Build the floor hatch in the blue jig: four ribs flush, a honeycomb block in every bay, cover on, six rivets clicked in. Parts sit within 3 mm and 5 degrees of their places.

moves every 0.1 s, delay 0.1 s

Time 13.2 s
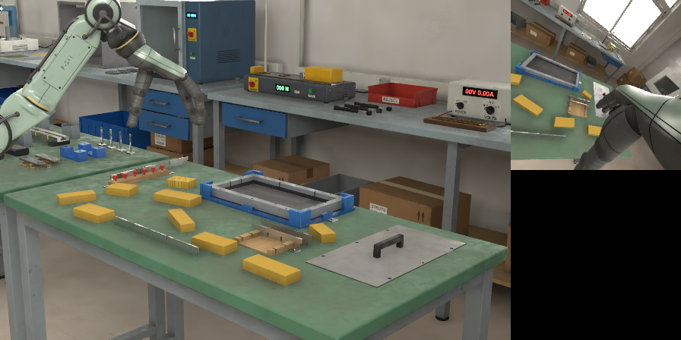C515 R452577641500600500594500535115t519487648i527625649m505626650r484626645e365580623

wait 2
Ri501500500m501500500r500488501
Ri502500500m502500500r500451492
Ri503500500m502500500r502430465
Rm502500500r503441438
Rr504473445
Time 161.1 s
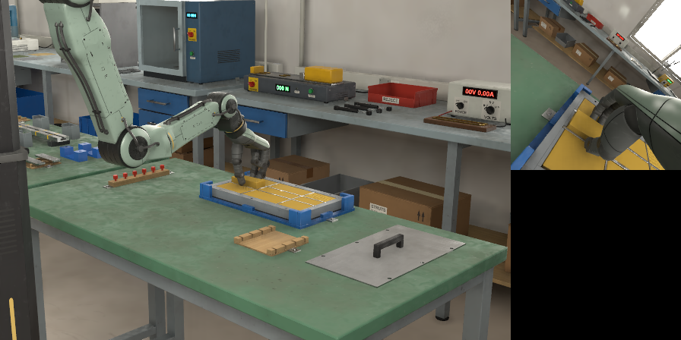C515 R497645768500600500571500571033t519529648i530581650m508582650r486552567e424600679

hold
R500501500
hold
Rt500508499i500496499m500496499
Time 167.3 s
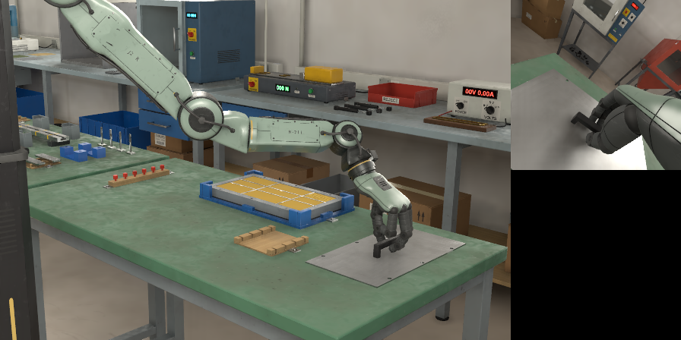C515 R579651653500600499571499429016t520539649i531574650m508574650r487549580e470579661

Rt500505500i500495500m500498500
Rt500506498i499497499m500498499r500500499
R500500501t501513495i499495497m499495497r500500496
Rt502518493i498492497m499492496
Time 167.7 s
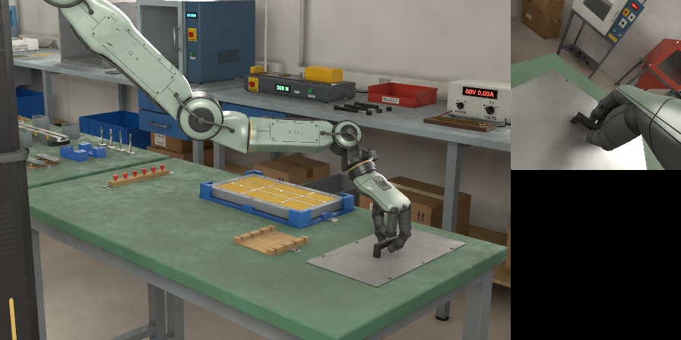C515 R579651653500600499571499429011t520542650i531571651m508572650r487549580e470579661

Ri499492497r500500496
Ri499491497r500500497
Rr500500497
R500497500r500500497
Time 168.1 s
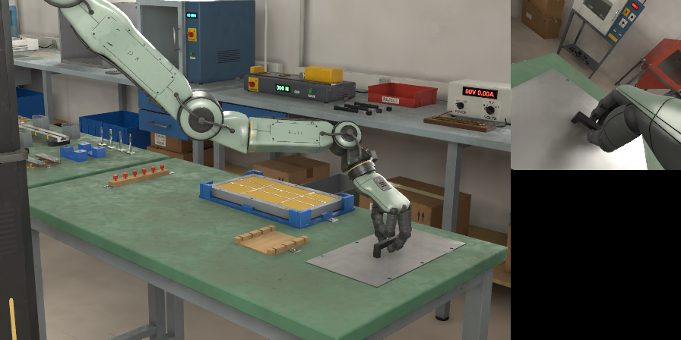C515 R579652653500600499571499429009t519543648i531571650m508572649r487549575e470579661

R500493500r500501497
R500483500
R500470500m500492496r500501497
R498459502500499500500
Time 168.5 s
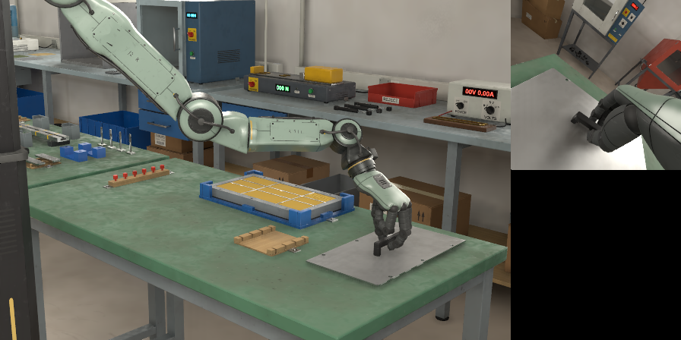C515 R579649653500600499571500429009t519543648i531571650m508572649r487549571e469580661

R495451507500496500500r500501497
R487459520500491501500
R478474532500485501500
R473488540500481500500
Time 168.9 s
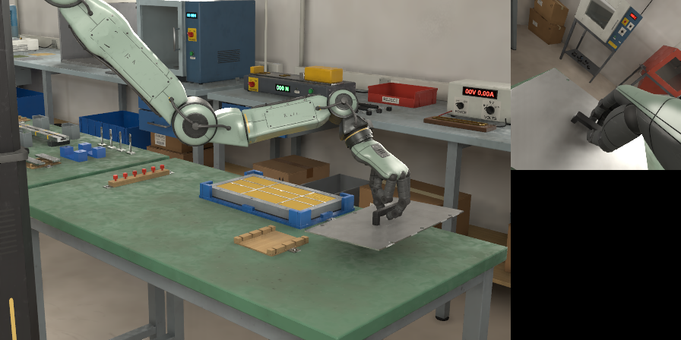C515 R576631657500600500575499434009t520543648i531571650m508571649r487551568e465583661

R471495542500480500500
R470498543500480500500
R471499542500480500500
R471499542500479500500
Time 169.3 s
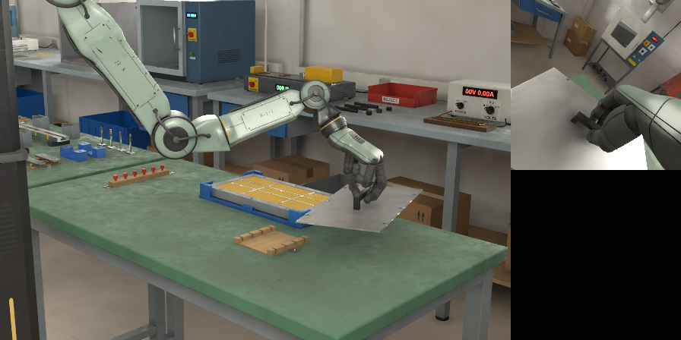C515 R564629675501600499591499459009t520543648i531571650m508571649r487551568e453592664

R471499543500479500500
R470498543501480500500
R470498543501480500500
R471498542501479500500
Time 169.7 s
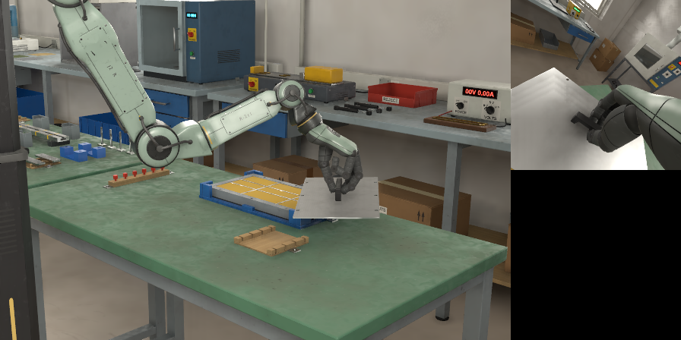C515 R552629694502600499599498489009t520543648i531571650m508571649r487551568e442597666

R471499542501479500500
R471499542501480500500
R471498543501480500500
R471498543500479500500
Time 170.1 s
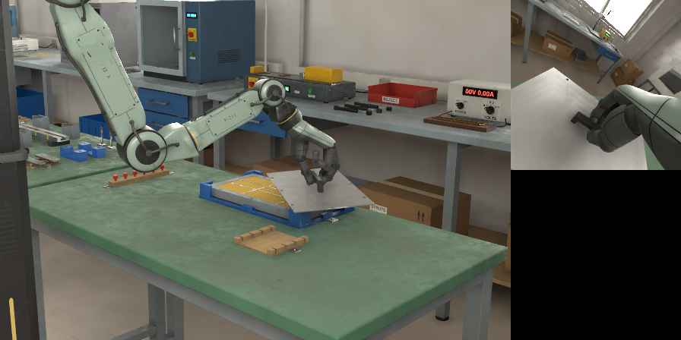C515 R539629712502600500598498519009t520543648i531571650m508571649r487551568e435599668

R471498543501479500500
R471498542501480500500
R472499541501480500500
R472501541501480500500
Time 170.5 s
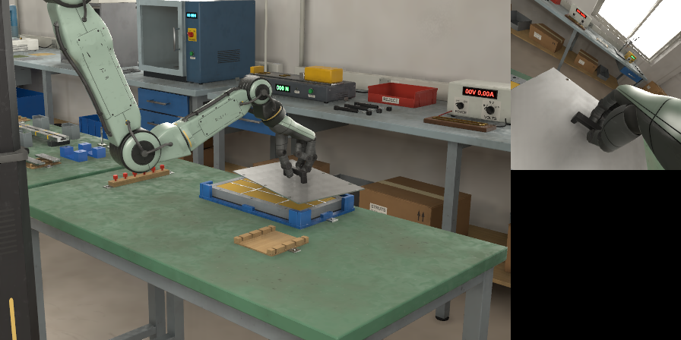C515 R526629731503600500587497549009t520543648i531571650m508571649r487551568e431600670

R474504539501482501500
R482510526501488501500
R492514512501494500500
R498512503
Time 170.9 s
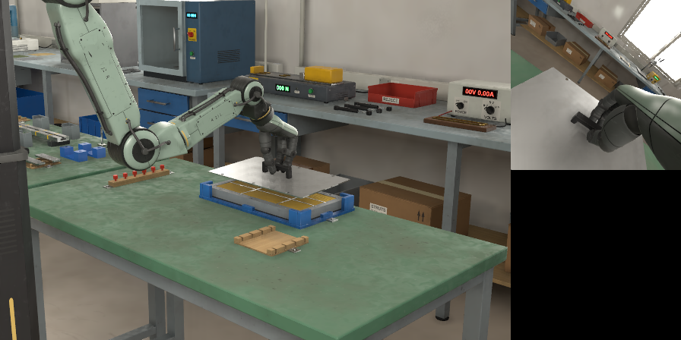C515 R516632747502600501572497569009t520543648i531571650m508572649r487551568e430600673

R499507500
R499503499
hold
R500499500
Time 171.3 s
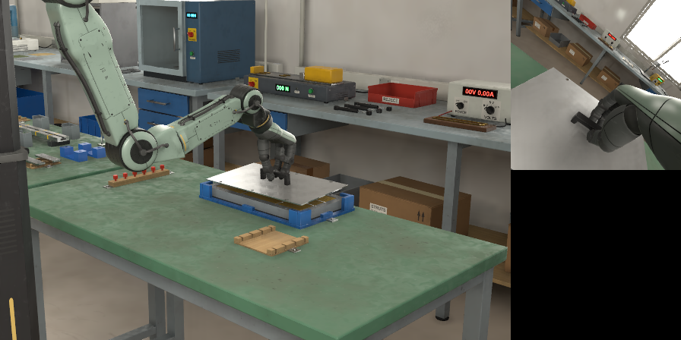C515 R515636748503600502571497570009t520543648i531571650m508571649r487551568e429601672

hold
hold
hold
hold
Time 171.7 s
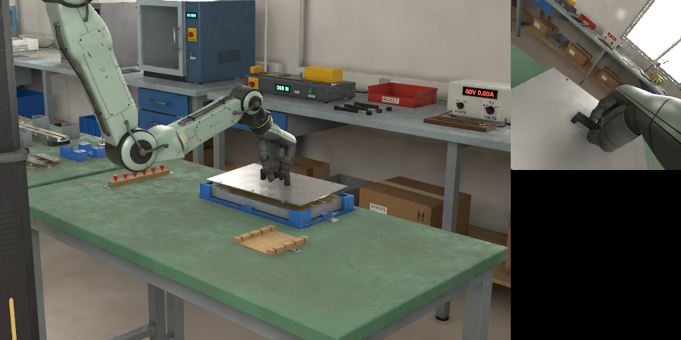C515 R515637748503600502571497570009t520543648i531571650m508571649r487551568e429601672

hold
hold
R499497500
hold
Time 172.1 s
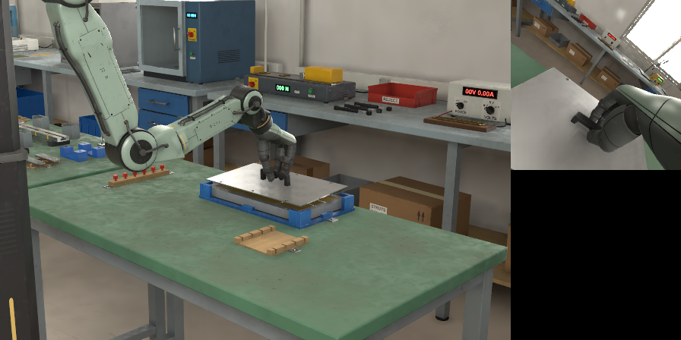C515 R515637748503600502571497570009t520543648i531571650m508571649r487551568e429601672

hold
hold
R500498499499500501500
R500499500498500502500
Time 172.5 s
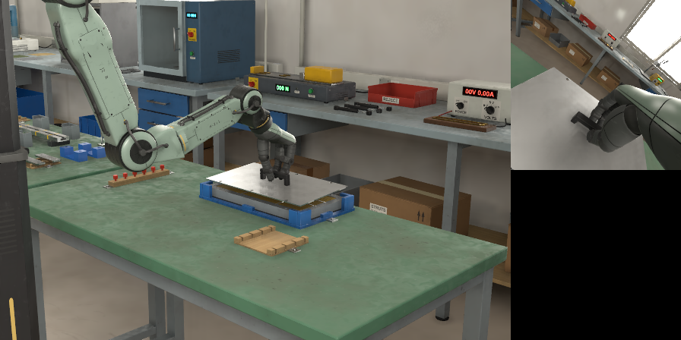C515 R515636748503600502571497570009t520543648i531571650m508571649r487551568e429601672

R501501500498500502500m499493498r500501500
R500504500498500502500
R500505500498500502500
R500504501498500502500
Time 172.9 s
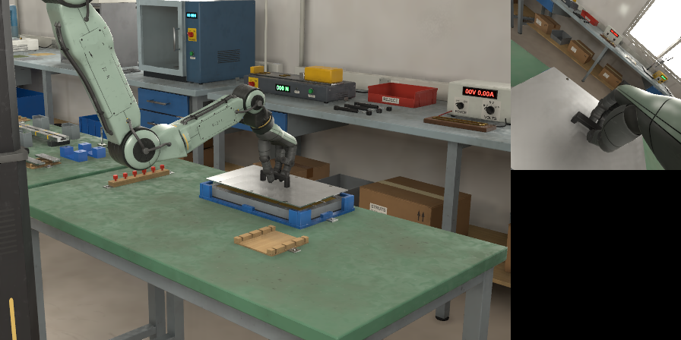C515 R515638748499600499571501570009t520543648i531571650m508572650r487551568e430600674

R500501500
hold
hold
R500498500
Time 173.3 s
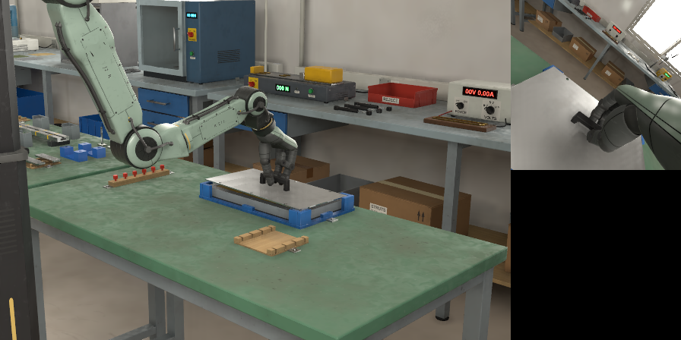C515 R515640748497600497571504570009t520543648i531571650m508572650r487552568e431599674

hold
hold
hold
hold
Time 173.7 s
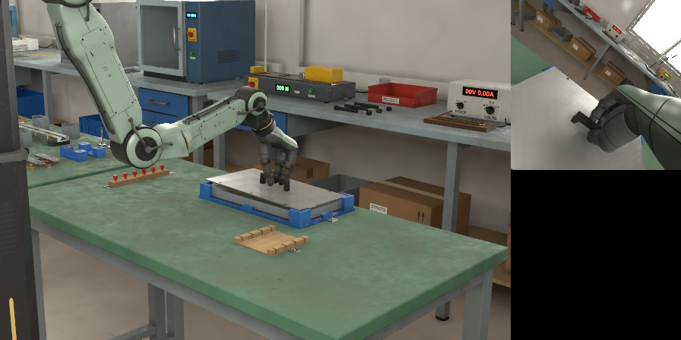C515 R515640748497600497571504570009t520543648i531571650m508572650r487552568e431599675

R499497500500500499500
R500497500499500498500
R500498501
R499498501499500499500
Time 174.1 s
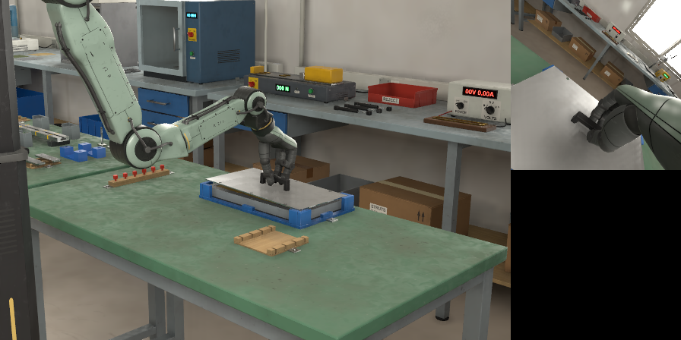C515 R515640748499600496571503570009t520543648i531571650m508572650r487552568e431599675

hold
R500498500500500499500
hold
hold
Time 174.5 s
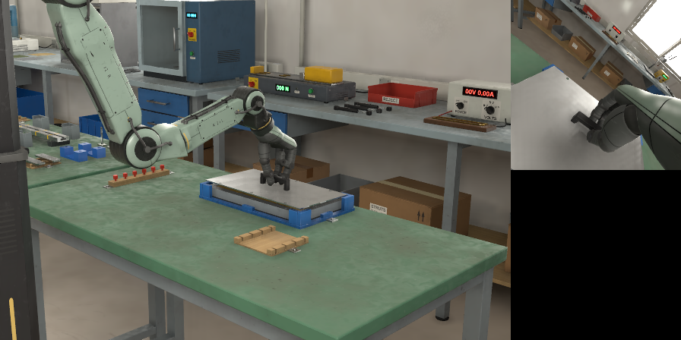C515 R515640748500600496571503570009t520543648i531571650m508572650r487552568e431599675

Ri498491497m500492496
hold
hold
R499498499
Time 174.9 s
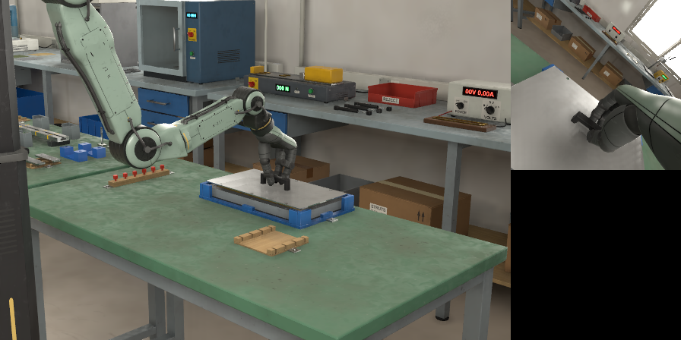C515 R515640748500600496571503570009t520543648i531571650m508571650r487552568e431599675

hold
R500499499
R500499499
R500500499
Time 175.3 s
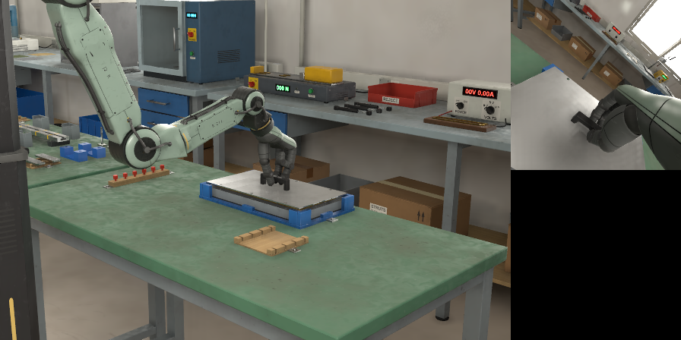C515 R515640748500600496571503570009t520543648i530571650m508571649r487552568e430600675

R499501500
R499502500
R500502500
R500501500
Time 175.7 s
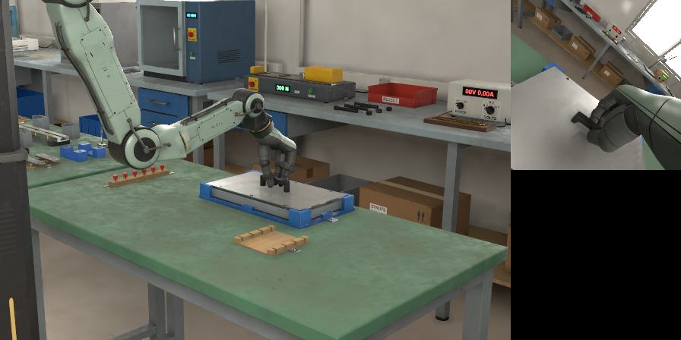C515 R515641748500600495571503570009t520543648i530571650m508571649r487552568e430600674

R500501500
R500501500
hold
hold
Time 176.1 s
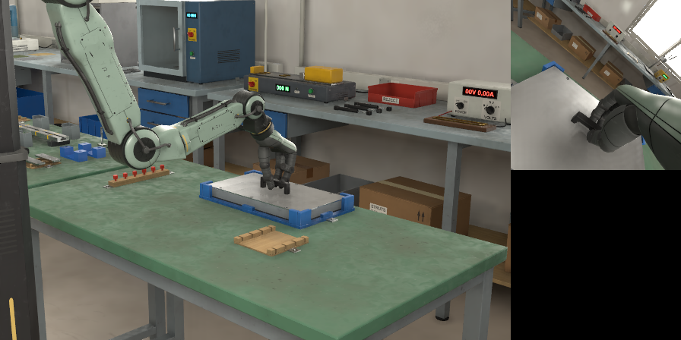C515 R515643748500600496571503570009t520543648i530571650m508571649r487552568e430600674

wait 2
R499498499
R499497499
hold
R500498500499499500500
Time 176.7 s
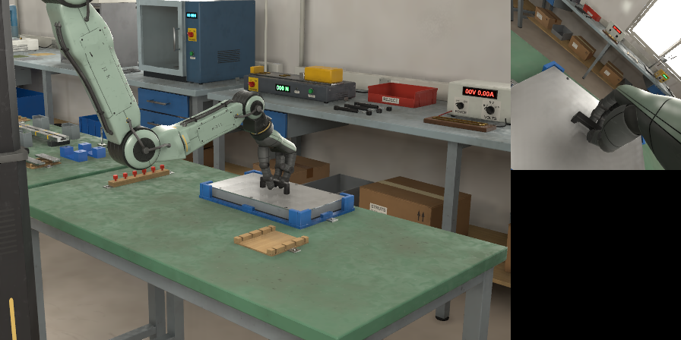C515 R515643748500600496571503570009t520543648i530571650m508571649r487552568e430600674

hold
R499499500500500500500
hold
hold
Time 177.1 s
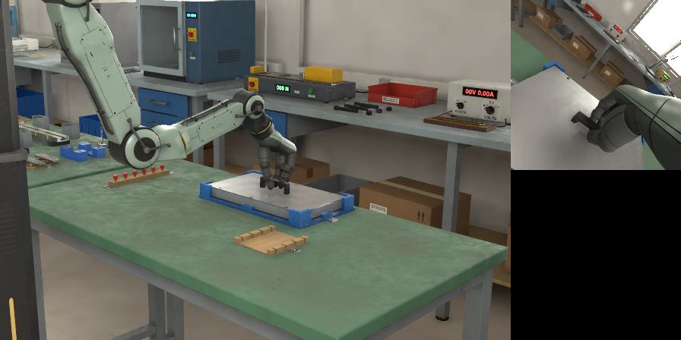C515 R515643748500600495571503571009t520543648i530571650m508571649r487552568e430600674

R500500500
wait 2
R500501500t501513496i499494498m500494498
Rt500504499i500498499m500498499
Rt500499500i500501500m500501500
hold
Rt500499500i500501500m500501500
Ri500501500m500501500
Rt500498500i500503500m500503500
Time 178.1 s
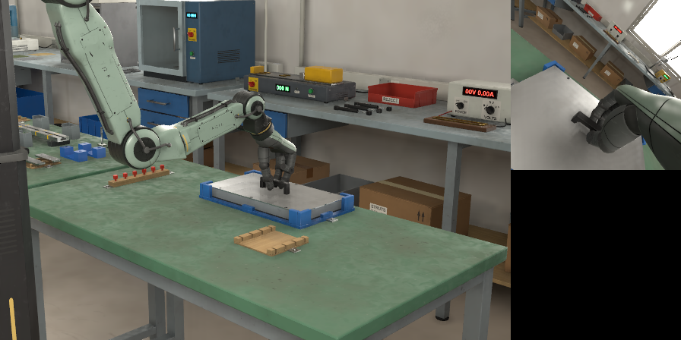C515 R515643748500600495571503571013t519541649i531572650m509573649r487552568e430600674

Rt500492500i500506500m500506500r500499503
Rt500493500r500498507
Rr500497508
Rr500498507
Rr500499505
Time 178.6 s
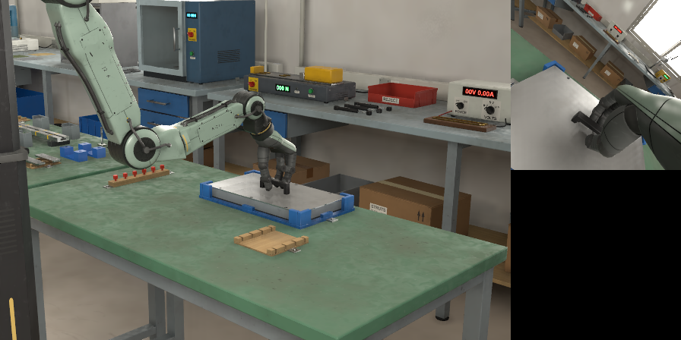C515 R515643748500600495571503571025t519534649i531578650m509579649r487549574e430600674

hold
R500497500r500500502
R500493500
R500488500
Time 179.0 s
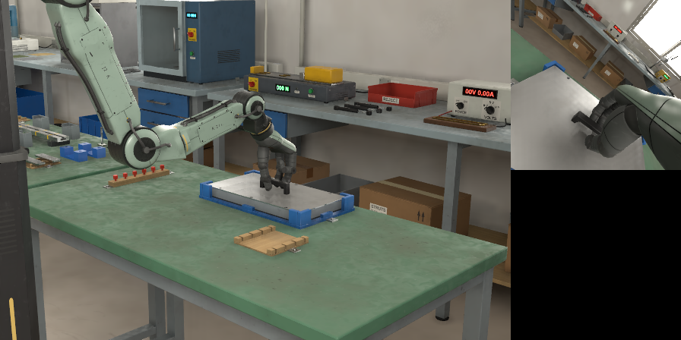C515 R515643748500600495571504571026t519534649i531578650m509579649r487548579e430600674

R500484500
R500482500
R500484500
R500490500
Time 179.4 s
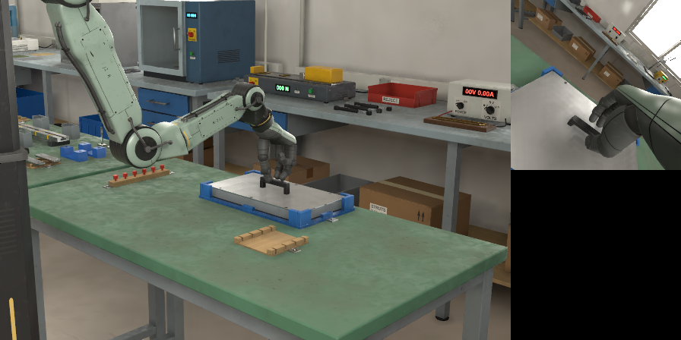C515 R515636748500600495571503571026t519534649i531578650m509579649r487548580e431599675

hold
hold
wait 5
Rt500499500i500503501m500499500
Rt500489502i499514503m499492495
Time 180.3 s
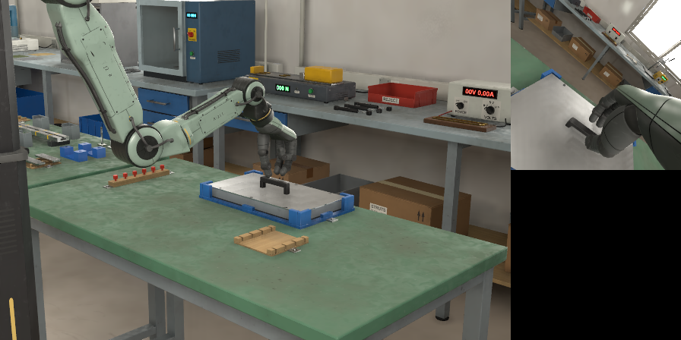C515 R515634748500600495571503571026t519534649i531578650m509579649r487548580e432599676

Rt500473503i496530503m498475472
Rt500461500i492538499m499474452
Rt500465497i493531496m500486457
Ri493516496m501499472
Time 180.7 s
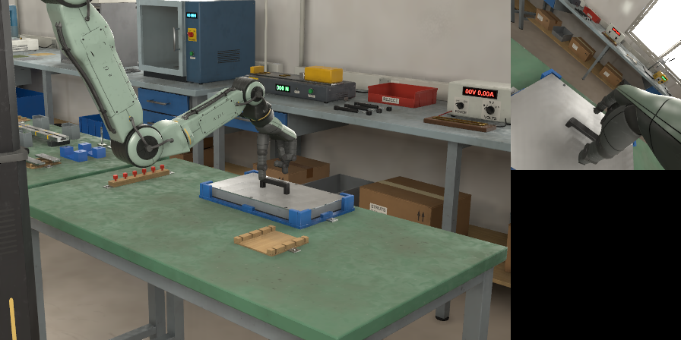C515 R515634748500600495571503571063t519501651i525615652m507552610r487548580e432599676

Ri496506498m501501487
Rm501500493
hold
R495500502500498500500t500503501i499498501
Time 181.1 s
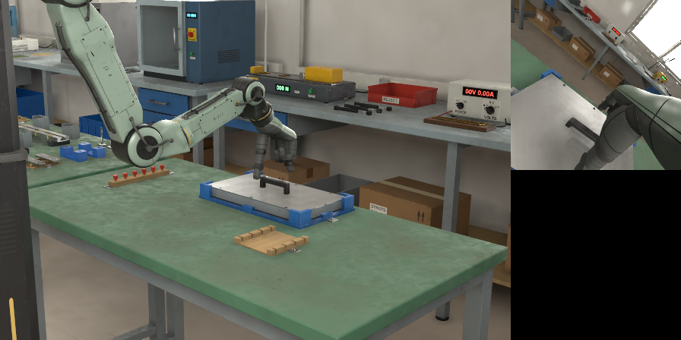C515 R515634748500600495571503571082t519487648i520624649m508552591r487548580e432599676

R485500506500494499500t500506501i499495501
R471500511499489499500t501509501i500492501
R457501516499484499500t500510500i500490500
R449501519499481498500t500510500i500490500
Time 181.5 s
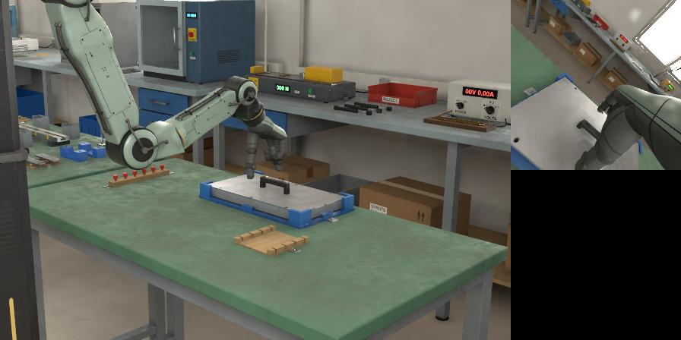C515 R506634752502600494562503579070t520495649i519616650m508552590r487548580e429600675

R446501520499481498500t500511500i500490500
R446500520499480498500t500511500i500490500
R447501520500480498500t500511500i500490500
R447501520500480498500t500511500i500489500
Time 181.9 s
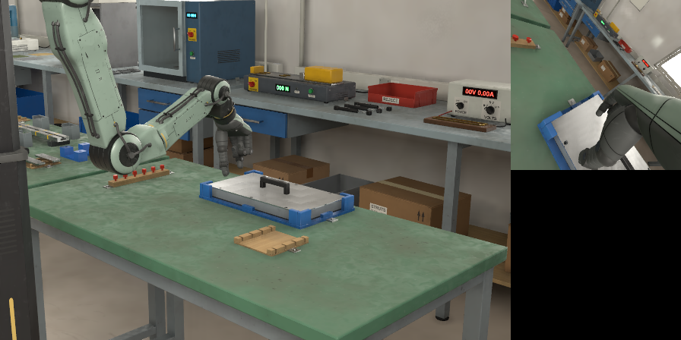C515 R483634760508599494536503593050t519509649i519603650m508552590r487548580e420603673

R447500520500480498500t500510500i500489500
R447500519500480499500t500510500i500489500
R446501520500480499500t500509500i500489500
R447501520501480498500t500509500i500495500
